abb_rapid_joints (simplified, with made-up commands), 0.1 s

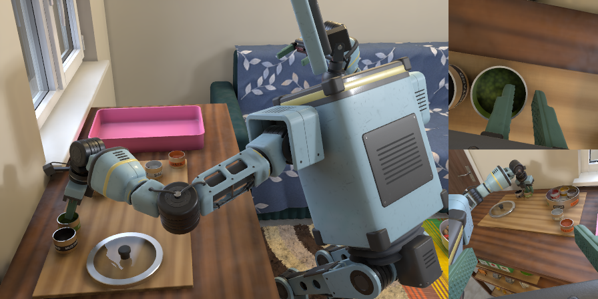R joints 99 36 -23 127 -70 70 5, 365 -60 1196, 1 95 -30, 100 -3 -6, 110. L joints 12 76 33 84 -118 85 40, 407 740 879, 21 29 -93, 82 -57 1, 21. Torso joints 355. Base. Camera -639 995 1625, 70 -53 -48, -60 -80 1
T_ROB_R: MoveAbsJ [99.0,36.0,-23.2,127.4,-70.0,70.0,4.7], v10, fine, tool0;
T_ROB_R: g_MoveTo 110.0;
T_ROB_L: MoveAbsJ [12.0,76.1,33.1,83.9,-118.5,85.4,40.3], v10, fine, tool0;
T_ROB_L: g_MoveTo 21.1;
Set_torso [354.7];
Set_base [0.0,0.0,0.0];

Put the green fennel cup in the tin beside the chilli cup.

T_ROB_L: g_MoveTo 0.1;
